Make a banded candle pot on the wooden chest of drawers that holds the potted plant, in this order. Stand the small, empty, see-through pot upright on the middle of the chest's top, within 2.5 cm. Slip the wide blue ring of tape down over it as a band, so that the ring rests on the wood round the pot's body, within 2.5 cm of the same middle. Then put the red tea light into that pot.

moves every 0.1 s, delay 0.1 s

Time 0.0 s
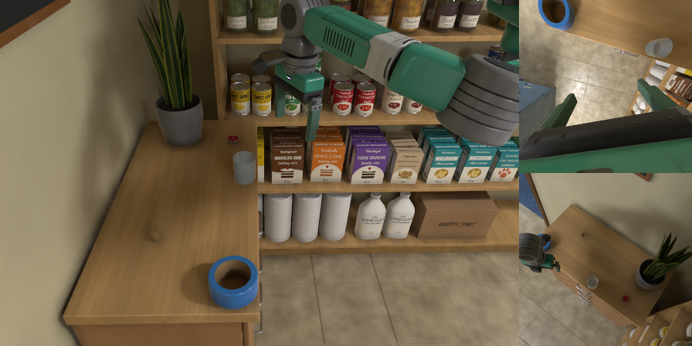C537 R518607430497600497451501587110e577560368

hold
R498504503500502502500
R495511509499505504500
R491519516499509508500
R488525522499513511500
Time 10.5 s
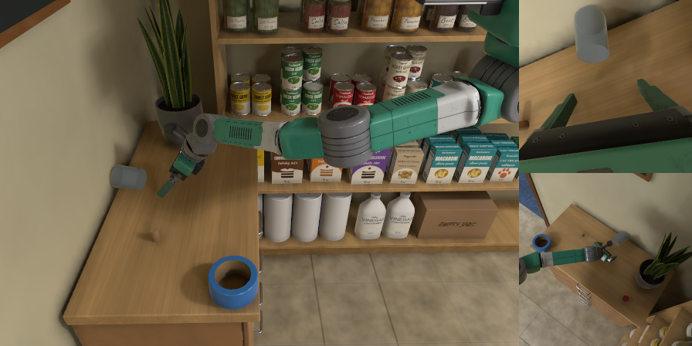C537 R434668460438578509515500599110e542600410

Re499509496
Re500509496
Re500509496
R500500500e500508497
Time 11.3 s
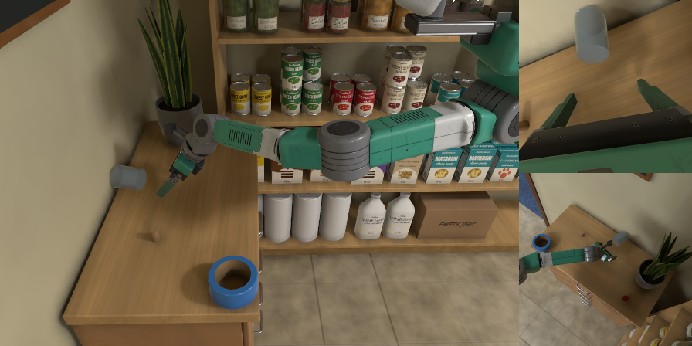C537 R434668460438578509515500599110e541607408

hold
hold
R495500500501500503490
R490500500501501507500
R484500499502502512500
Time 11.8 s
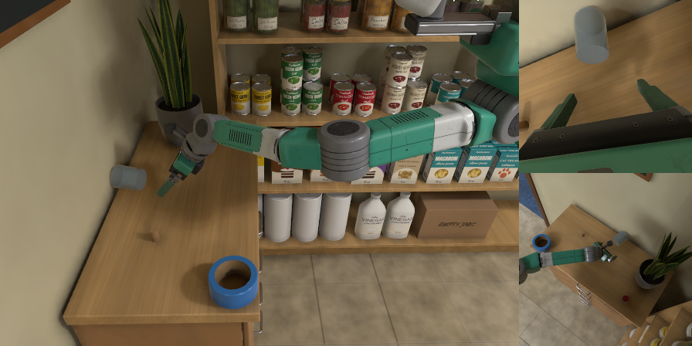C537 R432668460436576510515499599100e541608408

R480499499502502515500
R478498499503502516500
R476498500503502517500
R477498500503502518500
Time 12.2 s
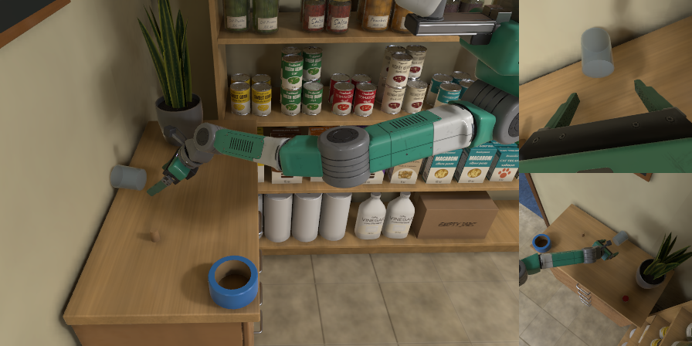C537 R426667460425564514517500598100e542611408

R477498501503502517500
R477499502502502512500
R477501503501501507500
R479502504
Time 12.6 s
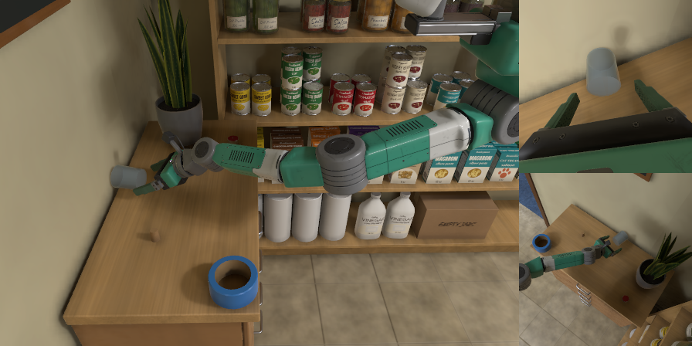C537 R416667460414547518520500598100e542618412

R483502503
R489500501500500501500
hold
hold
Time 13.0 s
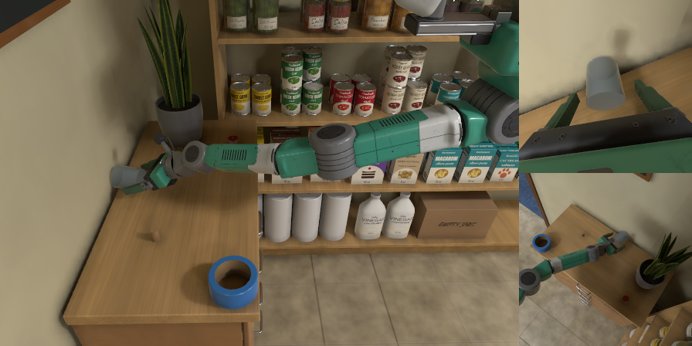C537 R409667462412544519521500598100e540618424

hold
hold
R500500500500500500460
R500500500500500500460
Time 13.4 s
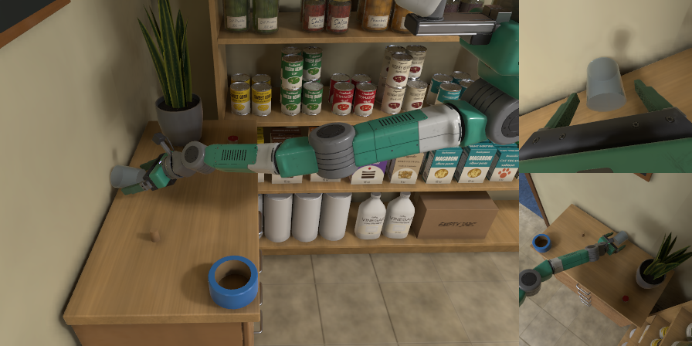C537 R409667462412544519521500598100e540618424

R500500500500500500467
hold
hold
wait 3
R510497499
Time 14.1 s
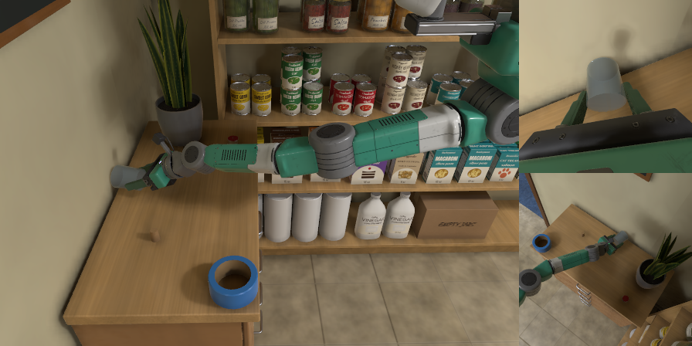C537 R409667462412544519521500598062e540618424

R521493498
R533491495500499500500
R541492497
R548494496500499500500
